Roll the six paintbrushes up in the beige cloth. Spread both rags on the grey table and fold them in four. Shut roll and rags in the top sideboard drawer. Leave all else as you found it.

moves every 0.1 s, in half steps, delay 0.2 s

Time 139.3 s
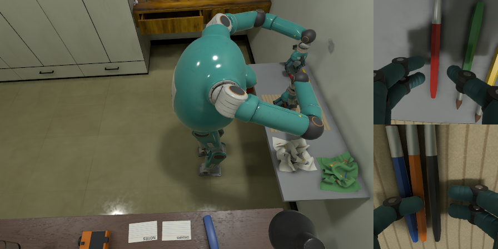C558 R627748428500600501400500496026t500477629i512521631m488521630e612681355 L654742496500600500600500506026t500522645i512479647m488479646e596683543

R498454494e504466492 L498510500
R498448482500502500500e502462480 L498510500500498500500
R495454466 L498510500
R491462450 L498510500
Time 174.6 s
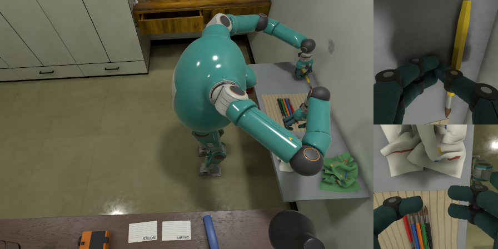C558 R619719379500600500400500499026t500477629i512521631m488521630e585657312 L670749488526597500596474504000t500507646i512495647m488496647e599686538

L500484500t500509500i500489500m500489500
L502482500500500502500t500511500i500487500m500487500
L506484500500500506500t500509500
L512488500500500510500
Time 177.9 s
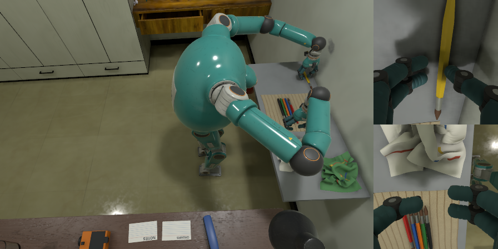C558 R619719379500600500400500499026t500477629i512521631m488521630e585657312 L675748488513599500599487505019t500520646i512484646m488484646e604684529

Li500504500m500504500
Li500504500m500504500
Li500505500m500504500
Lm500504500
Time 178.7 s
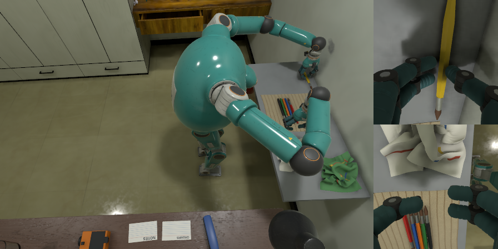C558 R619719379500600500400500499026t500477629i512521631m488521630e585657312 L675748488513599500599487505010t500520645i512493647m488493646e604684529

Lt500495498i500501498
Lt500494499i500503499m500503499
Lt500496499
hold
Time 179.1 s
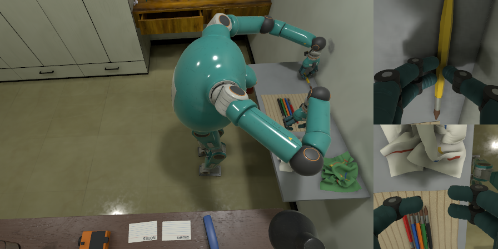C558 R619719379500600500400500499026t500477629i512521631m488521630e585657312 L675748488513599500599487505004t500516644i512496645m488495646e604684529

Lt500498500i500502500
Li500502499m500502499
hold
L500504500i500503499
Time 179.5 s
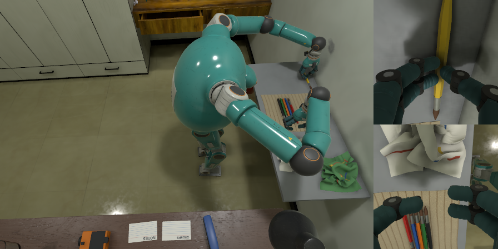C558 R619719379499600500400499499026t500477629i512521631m488521630e585657312 L675748488513599500599487505000t500514644i512497646m488497645e604684529

Lm500501500
Li500502500
L500502500t500498499
hold
L500504500
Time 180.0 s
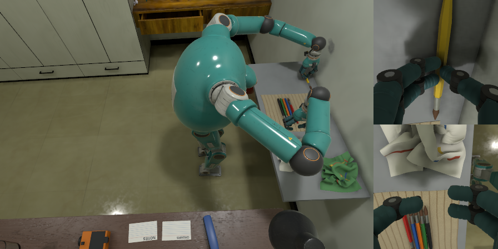C558 R619719379499600500400499499026t500477629i512521631m488521630e585657312 L675748488513599500599487505000t500513644i512498646m488497645e604684529

Lt500498500m500502500
L500502500
hold
Li500503499m500502499
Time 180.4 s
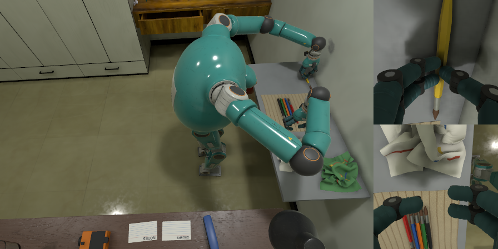C558 R619719379499600500400499499026t500477629i512521631m488521630e585657312 L674748488513599500599487505000t500513644i512498646m488498646e604684529

Lt500497499
hold
hold
hold
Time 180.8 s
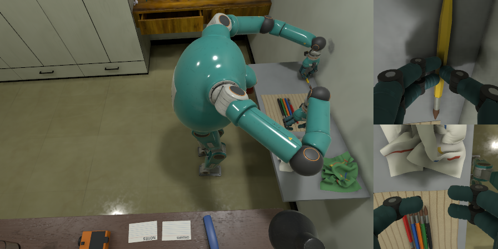C558 R619719379499600500400499499026t500477629i512521631m488521630e585657312 L674748488513599500599487505000t500513644i512498646m488498646e604684529

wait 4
L496504500
L492504500
L492504502
L490504502500500502500
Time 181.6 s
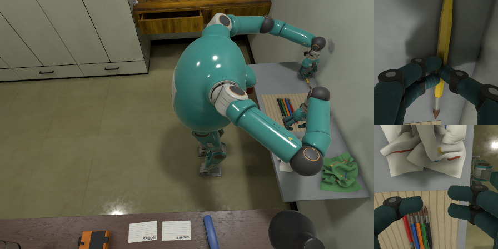C558 R619719379500600500400500499026t500477629i512521631m488521630e585657312 L674748488513599500599487505000t500512644i512499646m488499645e604684529

L490506500
L490506500
L488506502
L502500500500500500500
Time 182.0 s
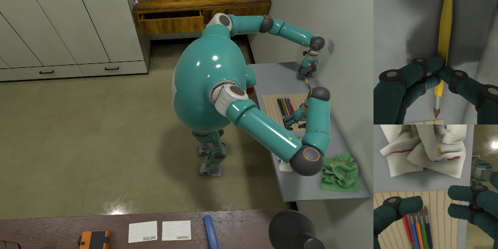C558 R619719379499600500400499499026t500477629i512521631m488521630e585657312 L672747488513599500599487505000t500512644i512500645m488499645e603684530

L508500500
Lt500499500
Lt500499500m500501500
hold
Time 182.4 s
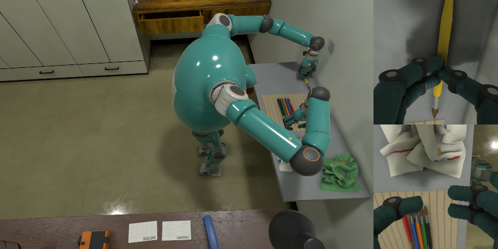C558 R619719379499600500400499499026t500477629i512521631m488521630e585657312 L673747488513599500599487505000t500511643i512500645m488499645e603684531

Li500500499m500500501
L500498500t500503501i500493501m500493501
L500496500t500508502i500485502m500485502
L500494500t500510502i500482502m500482501
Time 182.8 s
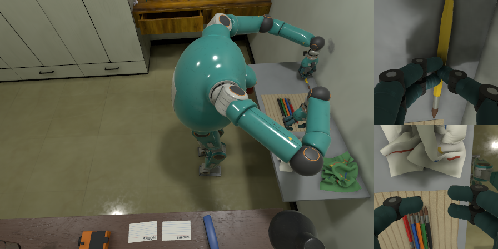C558 R619719379500600500400500499026t500477629i512521631m488521630e585657312 L673747488513599500599487505000t500511644i512500645m488499645e603684531

L502494500i500486501
L502494500500502502500
L502496500500502504500
L504496500500502504500
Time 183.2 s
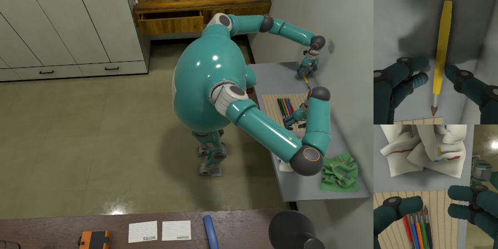C558 R619719379500600500400500499026t500477629i512521631m488521630e585657312 L673746488513599500599487505021t500520646i512482647m488482647e604684531

L506498500500504504500
L506498502500504504500
L504500502
hold
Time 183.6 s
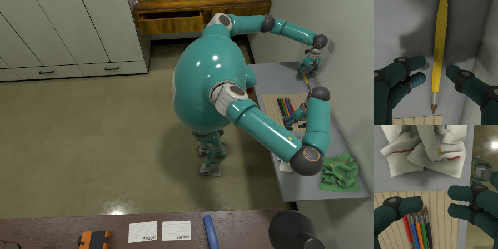C558 R619719379500600500400500499026t500477629i512521631m488521630e585657312 L674745488510600500600490502024t500521646i512480647m488480647e605683529

hold
L500504500
L502508500502502502500
L500512500
L500510498
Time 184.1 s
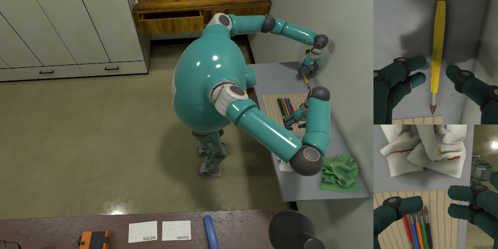C558 R619719379500600500400500499026t500477629i512521631m488521630e585657312 L674745488509600500600491502024t500521646i512480647m488480647e605682528

L500510500
L500508500
L500506500
hold
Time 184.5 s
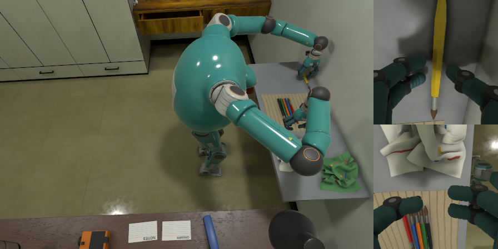C558 R619719379500600500400500499026t500477629i512521631m488521630e585657312 L674748488508600500600492501024t500521646i512480647m488480647e605683527

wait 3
L500502502
L500504500
L500504500
L500504500
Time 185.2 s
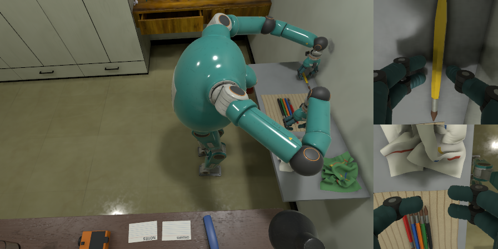C558 R619719379500600500400500499026t500477629i512521631m488521630e585657312 L674748488508600500600492501024t500521646i512480647m488480647e605684527

L500504500
L500506500
L500506500
L500500500
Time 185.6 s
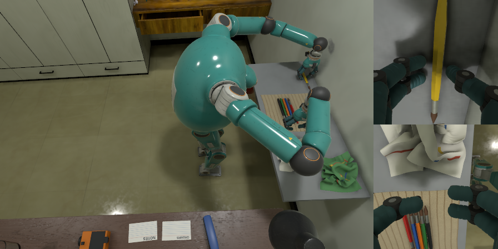C558 R619719379500600500400500499026t500477629i512521631m488521630e585657312 L674749488508600500600492501024t500521646i512480646m488480647e605684526

hold
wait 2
Li500499500
hold
Lt500495500i500504500m500504500
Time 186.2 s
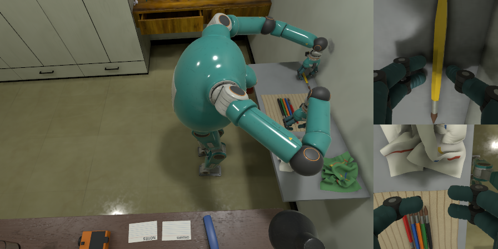C558 R619719379499600500400499499026t500477629i512521631m488521630e585657312 L674749488508600500600492501024t500521646i512480647m488480647e605684526

Lt500494500m500505500
Lt500494500i500505500m500505500
Lt500494500i500505500m500505500
Lt500494500i500505500m500505500
Lt500494500i500505500m500505500
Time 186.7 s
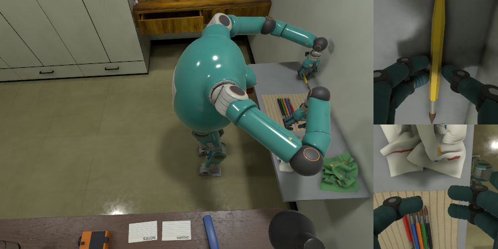C558 R619719379500600500400500499026t500477629i512521631m488521630e585657312 L674749488508600500600492501013t500515646i512484647m488485647e605684526

L500502500t500497498i500501499m500502499
Lt500494497i500503498m500504498
L500504500i500504498m500505498
Lt500493497i500505498
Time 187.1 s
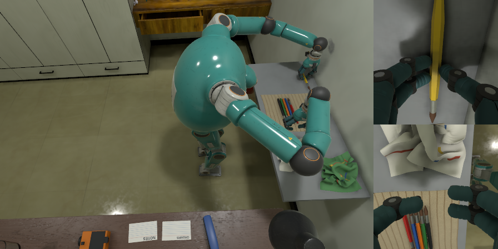C558 R619719379500600500400500499026t500477629i512521631m488521630e585657312 L674749488508600500600492501009t500513646i512486647m488486647e605684526

hold
hold
L500504500
hold
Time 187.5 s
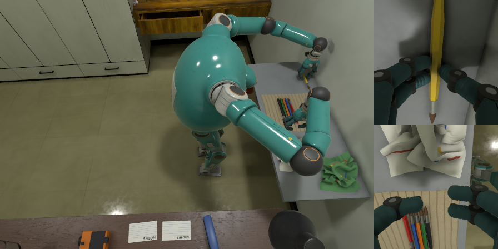C558 R619719379499600500400499499026t500477629i512521631m488521630e585657312 L674749488508600500600492501009t500512646i512486646m488487647e605684526

L500502500
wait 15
L500494500
L500488500
L502482500t500495498m500506498
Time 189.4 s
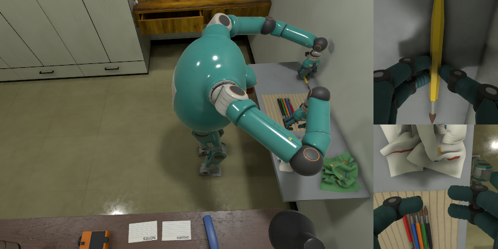C558 R619719379499600500400499499026t500477629i512521631m488521630e585657312 L674749488508600500600492501009t500512646i512486646m488487647e605684526

L498480498m500505498
L486472490500500502500t500498500i500501500m500502499
L474466482
L474474478500498502500t500499502i500501502m500501502
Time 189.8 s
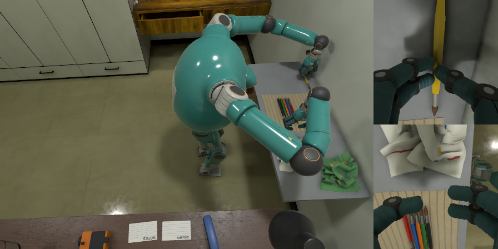C558 R619719379499600500400500499026t500477629i512521631m488521630e585657312 L674745488508600500600492501000t500507644i512491645m488492645e606683527

L486490488t500499502
L496500496500500502500i500502501m500502501
Li500505500m500504500
L500500500500500500500t500498499i500502499m500502499
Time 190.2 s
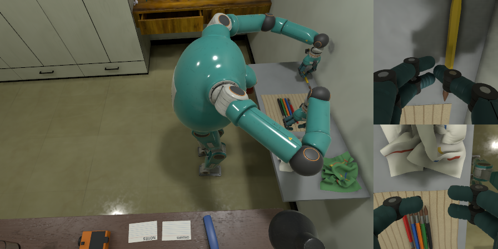C558 R619719379500600500400500499026t500477629i512521631m488521630e585657312 L670741484507600501600493502000t500506645i512491647m488493647e605681529

L502500502500500498500t500501500i500499500m500499500
L506502506t500508500i500492500m500492500
L510506508500500496500t500514500i500488500m500487500
L512506508t500514500i500489500m500488500
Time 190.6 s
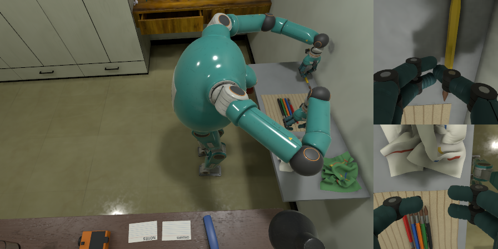C558 R619719379500600500400500499026t500477629i512521631m488521630e585657312 L670741484507600501600493502000t500506645i512493646m488493647e605681529

L510506510500500496500
L510506508500500494500
L510506508500500494500
L510506506i500499500
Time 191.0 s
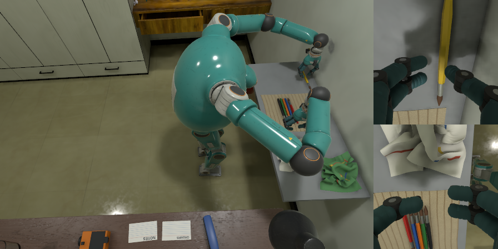C558 R619719379500600500400500499026t500477629i512521631m488521630e585657312 L672742486510599501599490502022t500520646i512481646m488481647e605681529

L510508506498500496500
L508510504
L506512504500500498500
L504512500
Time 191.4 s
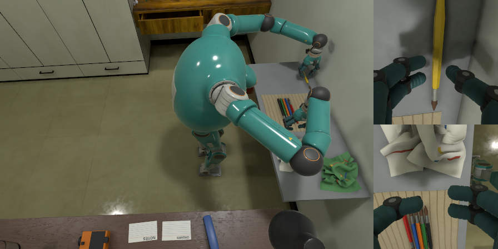C558 R619719379499600500400499499026t500477629i512521631m488521630e585657312 L674744488514599500599486502024t500521646i512480646m488480647e604682530

L502510500
L500504500
hold
hold
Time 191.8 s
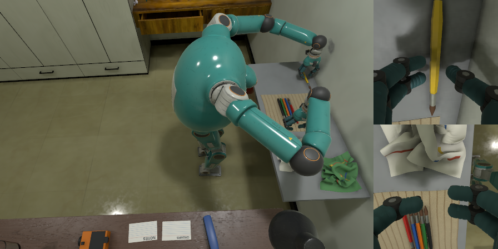C558 R619719379499600500400499499026t500477629i512521631m488521630e585657312 L675746488514599500599486502024t500521646i512480646m488480647e604683529

hold
L500502500
L500504500
L500506500
L500508500
L500508500
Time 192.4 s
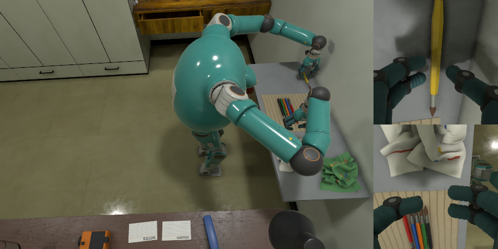C558 R619719379499600500400499499026t500477629i512521631m488521630e585657312 L675746488514599500599486502024t500521646i512480646m488480647e604683529

L500508500
L500506500500500502500
L498506500500500506500
L496504500500500508500
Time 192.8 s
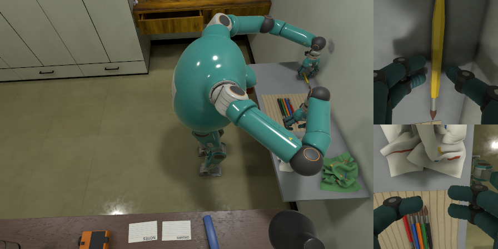C558 R619719379499600500400499499026t500477629i512521631m488521630e585657312 L675748488514599500599486502024t500521646i512480646m488480647e604684529

L496502500500500508500
L496500500500500510500
L494502500500500510500
L494502498500500510500
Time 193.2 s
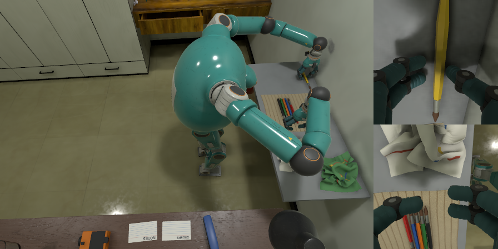C558 R619719379499600500400499499026t500477629i512521631m488521630e585657312 L674749488508600500600492502024t500521646i512480646m488480647e605684527

L492502500500500510500
L492500500
L492502500500500502500
L492500502
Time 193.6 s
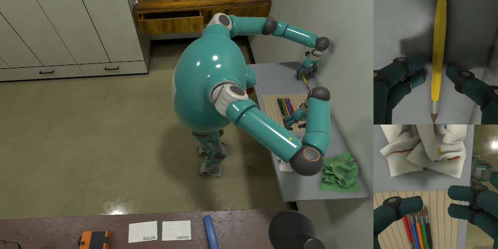C558 R619719379499600500400499499026t500477629i512521631m488521630e585657312 L672749488500600500600500502024t500521646i512480646m488480647e606683524

L490500502
L490500500
L492500498
L492500500
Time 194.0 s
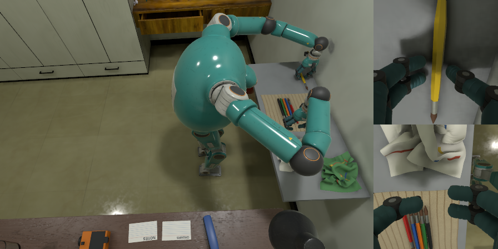C558 R619719379499600500400499499026t500477629i512521631m488521630e585657312 L670749488500600500600500502024t500521646i512480646m488480647e606684526

L492500500
L492500502
L492500502
L494500500
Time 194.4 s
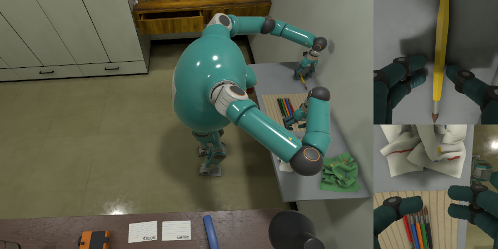C558 R619719379499600500400499499026t500477629i512521631m488521630e585657312 L669749488500600500600500502024t500521646i512480646m488480647e605684527

L494500498
hold
L498500500
hold
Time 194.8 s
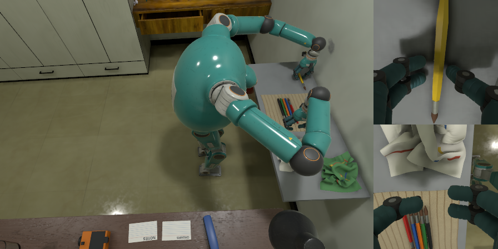C558 R619719379499600500400499499026t500477629i512521631m488521630e585657312 L667749488500600500600500502024t500521646i512480646m488480647e604684529

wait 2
L502500500
L506502500
L506502500
hold
L500502500
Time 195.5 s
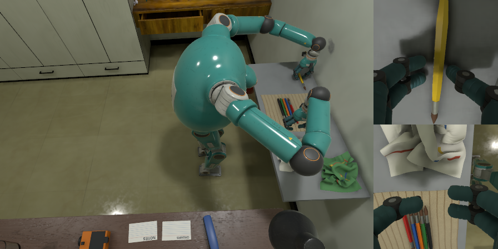C558 R619719379499600500400499499026t500477629i512521631m488521630e585657312 L668749488500600500600500502024t500521646i512480646m488480647e604684528

L500504500
L500506500
hold
L500500500
hold
Li500500501
hold
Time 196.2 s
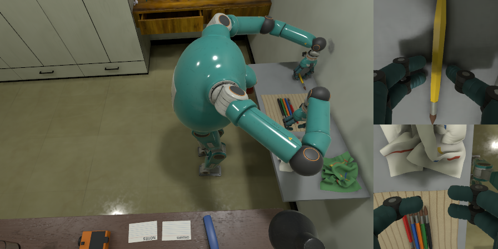C558 R619719379499600500400499499026t500477629i512521631m488521630e585657312 L668749488500600500600500502024t500521645i512480646m488480647e605684528

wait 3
L500502500i500499500
hold
L500504500
hold
hold
Lt500495500i500504500m500505500
hold
Lt500495500i500504500m500505500
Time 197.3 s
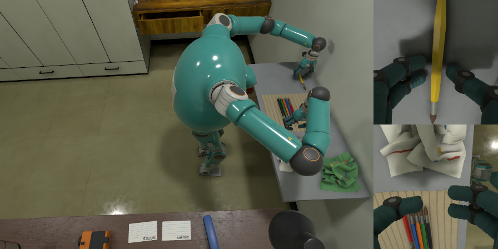C558 R619719379500600500400500499026t500477629i512521631m488521630e585657312 L668749488500600500600500502023t500521645i512480646m488481647e605684528

Lt500495500i500504500m500505500
L500502500t500495500i500504500m500505500
Lt500495500i500504500m500505500
L500502500t500499500i500504500m500500499
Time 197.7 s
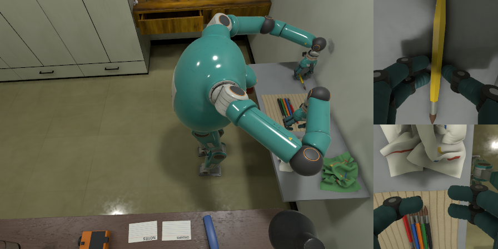C558 R619719379499600500400499499026t500477629i512521631m488521630e585657312 L668749488500600500600500502013t500515646i512485646m488486647e605684528

L500502500500500502500t500497499i500501500m500502499
Lt500494497i500503499m500505498
hold
Lt500493497i500504498
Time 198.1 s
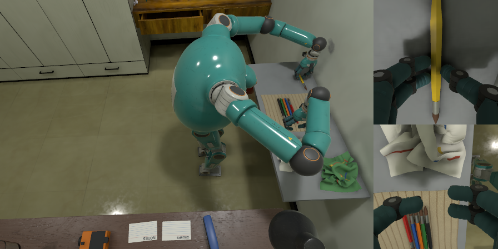C558 R619719379499600500400499499026t500477629i512521631m488521630e585657312 L668749488500600500600500502011t500514646i512486647m488487647e605684528

Lt500494498
L500502500
hold
hold
L500504500
hold
hold
L500502500
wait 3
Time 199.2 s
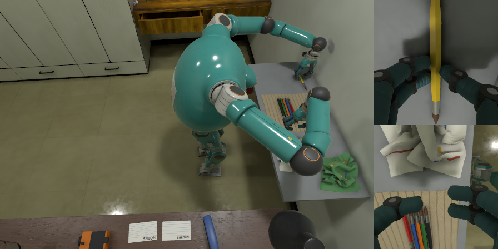C558 R619719379499600500400499499026t500477629i512521631m488521630e585657312 L668749488500600500600500502009t500513645i512486646m488488647e605684528

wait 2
L500496500
L500490500
L500486500
L500486500
L500486500
L500484500
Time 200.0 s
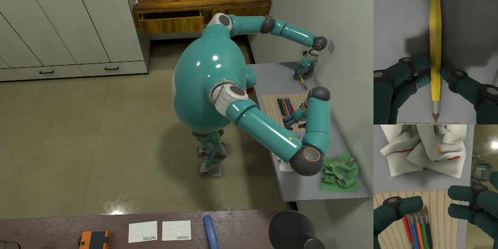C558 R619719379500600500400500499026t500477629i512521631m488521630e585657312 L668748488500600500600500502009t500513645i512486646m488488647e605683528

L492476494
L486470488
L480472480
L476482472502500500500
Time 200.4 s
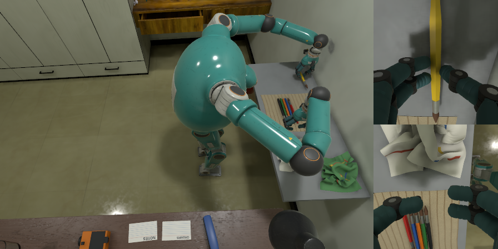C558 R619719379500600500400500499026t500477629i512521631m488521630e585657312 L667744488499600500600501502009t500513645i512486646m488488647e605682529

L475490464
L473494458
L471496454
L469498451
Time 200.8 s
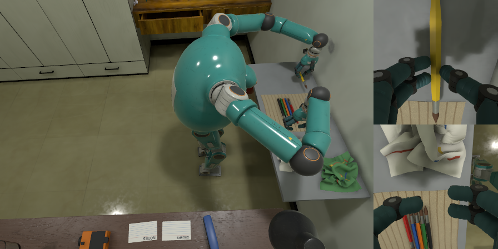C558 R619719379499600500400499499026t500477629i512521631m488521630e585657312 L663739482500600501600500502009t500513645i512486646m488488647e605680529

L467500449
L467500447
L467500445
L467500445
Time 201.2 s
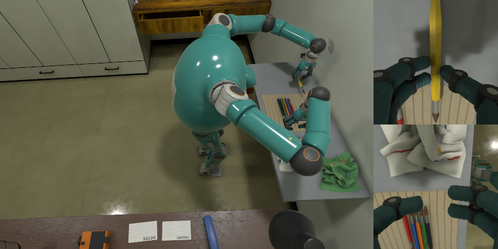C558 R619719379499600500400499499026t500477629i512521631m488521630e585657312 L656739471500600501600500502009t500513645i512486646m488488647e606681527

L467500445
L467498445
L467498445498498502500
L467498445
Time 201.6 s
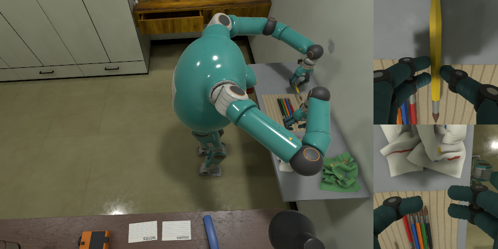C558 R619719379499600500400499499026t500477629i512521631m488521630e585657312 L649739459500600501600500502009t500513645i512486646m488488647e608683522

L467498447
L467500447
L467500449
L469500451
